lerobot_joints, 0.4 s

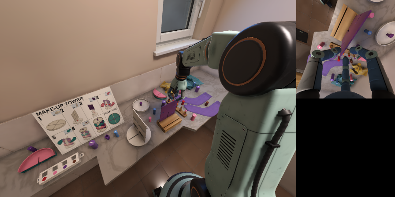R joints 12 15 100 1 61 -31, 464 -95 238, 1 0 -100, 95 32 1, 26, tips 0 -22 146, 18 10 146, -18 11 147. Torso joints 319. Base. Head -14 44. Camera 48 191 685, 70 -17 -70, -24 -97 0
{"j1.pos": 12.0, "j2.pos": 14.7, "j3.pos": 99.5, "j4.pos": 1.2, "j5.pos": 61.3, "j6.pos": -31.1, "grip.pos": 18, "thumb_x.pos": 0.0, "thumb_y.pos": -21.6, "thumb_z.pos": 146.4, "index_x.pos": 17.9, "index_y.pos": 10.4, "index_z.pos": 146.4, "middle_x.pos": -18.2, "middle_y.pos": 10.6, "middle_z.pos": 146.6, "t1.pos": 319.3, "forward.pos": 0.0, "left.pos": 0.0, "turn_left.pos": 0.0, "pan.pos": -13.8, "tilt.pos": 44.1}

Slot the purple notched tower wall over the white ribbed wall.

{"j1.pos": 11.7, "j2.pos": 16.9, "j3.pos": 101.4, "j4.pos": 0.7, "j5.pos": 57.6, "j6.pos": -30.6, "grip.pos": 18, "thumb_x.pos": 0.0, "thumb_y.pos": -21.4, "thumb_z.pos": 146.3, "index_x.pos": 17.7, "index_y.pos": 10.7, "index_z.pos": 146.6, "middle_x.pos": -18.0, "middle_y.pos": 11.0, "middle_z.pos": 146.8, "t1.pos": 319.3, "forward.pos": -0.2, "left.pos": 0.0, "turn_left.pos": 0.0, "pan.pos": -13.8, "tilt.pos": 44.1}
